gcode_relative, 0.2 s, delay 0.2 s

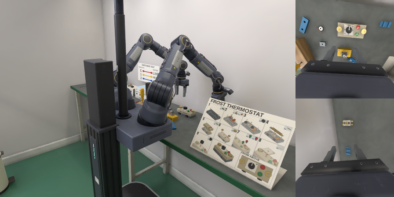R 588 -240 142, 34 -3 -94, -94 -2 -34, 58. L 528 64 173, 0 0 -100, 1 -100 0, 60. Base. Camera -572 -877 612, 60 73 -31, 77 -64 0

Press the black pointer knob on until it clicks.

T2 G91 G1 X-2.8 Y0.7 Z3.8 A0.0 B0.0 C0.0 S77.0
